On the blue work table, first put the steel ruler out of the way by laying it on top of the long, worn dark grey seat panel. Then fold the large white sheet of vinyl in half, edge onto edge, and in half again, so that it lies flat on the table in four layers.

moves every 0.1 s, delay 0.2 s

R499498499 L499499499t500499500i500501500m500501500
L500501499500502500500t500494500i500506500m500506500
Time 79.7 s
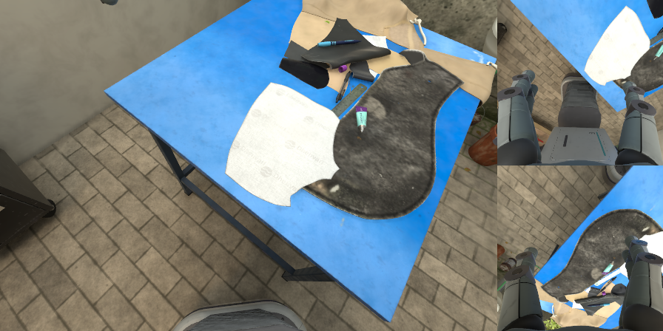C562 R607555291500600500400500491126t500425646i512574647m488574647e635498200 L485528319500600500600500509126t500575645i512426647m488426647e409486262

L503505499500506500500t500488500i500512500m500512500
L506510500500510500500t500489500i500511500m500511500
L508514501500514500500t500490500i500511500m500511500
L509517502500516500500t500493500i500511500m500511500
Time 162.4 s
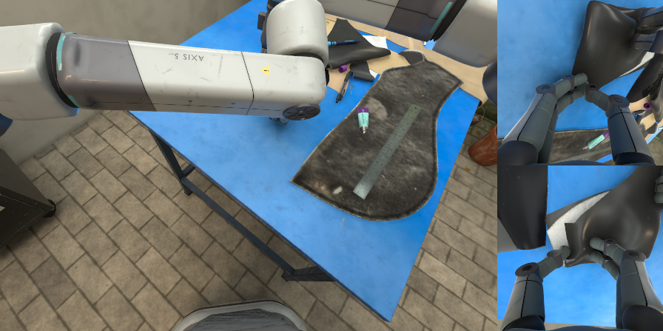C562 R520598372499600499455499411029t500476645i512522647m488522647e583531299 L526599340514594532537465586000t500504644i512502644m488501645e427538289

Ri500504502m500503501
hold
hold
hold
Ri500504501
Rm500503500
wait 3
R500494500 L500491499
R501481501500500500500t500497500i500507502m500506501 L499478498500500500500t500487493i500509496e500489499
R505466501t500491500i500512500m500510500 L494464497t500498497i500498499m500498499e494482497
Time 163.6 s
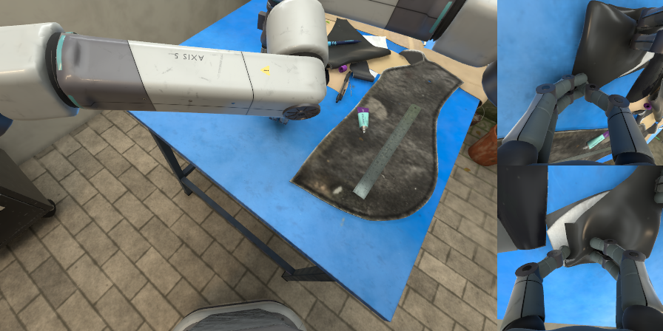C562 R520597371500600499455498411030t500476645i512524647m488524647e583530298 L526598339513594532537466586000t500503644i512502645m488501645e427537289

R512458499t500486500i500512499m500512500 L486457494t500519501i500477502m500477502e486481495
R522461494t500488500m500510500 L473462490t500529502i500463502m500464502
R530468490 L461473488
R536471489 L455478488t500521500i500478500m500479500
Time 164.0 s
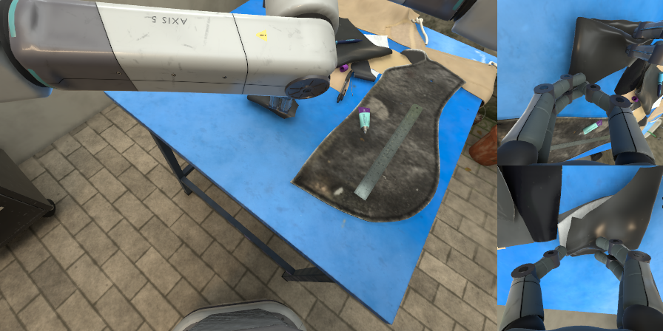C562 R524583371499600499455499410051t500466646i512535647m488534647e587524295 L522583338514593533537464586004t500512644i512491646m488491646e420529286

R537472488e525490488 L454479487e458494485
R535474487e523490488 L453479486e459494482
R532476488 L453479486t500502500m500498500e460496480
R523483491 L457482487e465498480
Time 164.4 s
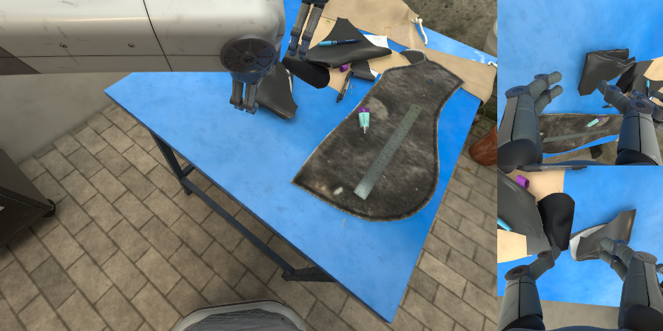C562 R542569366499600499455499411059t500461646i512538647m488538647e601519289 L500572332514593533537465586058t500538645i512463647m488463647e401525279

R516488494 L460483488
R507494497 L469486491
R502497498 L479491494
L489495497
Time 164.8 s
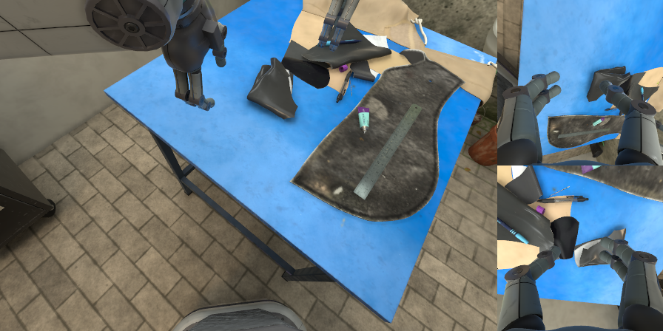C562 R549564363499600499455499411059t500461646i512538647m488538647e606517286 L484566328514593533537464586059t500539645i512462647m488463647e387524271

hold
hold
hold
hold
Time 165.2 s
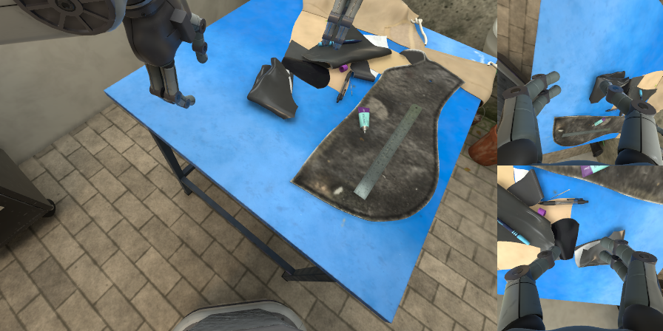C562 R549564363499600499455499411059t500461646i512538647m488538647e606517286 L480564327514594532537465586059t500539645i512462647m488463647e385524269

hold
L500499499
hold
hold
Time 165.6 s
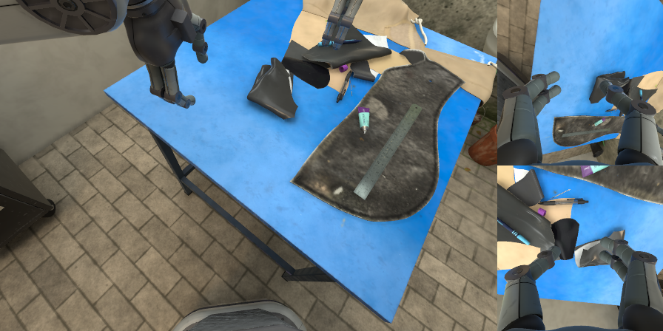C562 R549564363499600499455499411059t500461646i512538647m488538647e606517286 L481564327514594532537465586059t500539645i512462647m488463647e385524269

hold
hold
R500499499
hold
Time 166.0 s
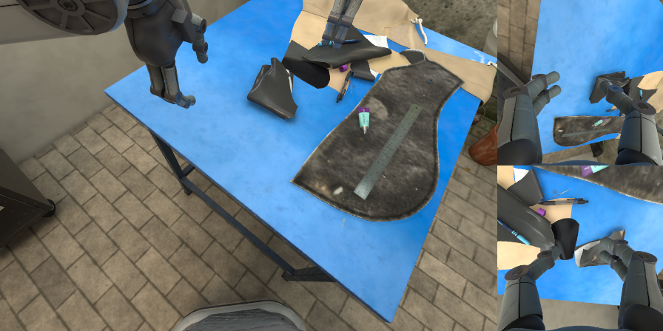C562 R549564363499600499455499411059t500461646i512538647m488538647e606517286 L481564327514594532537465586059t500539645i512462647m488463647e385524269

done
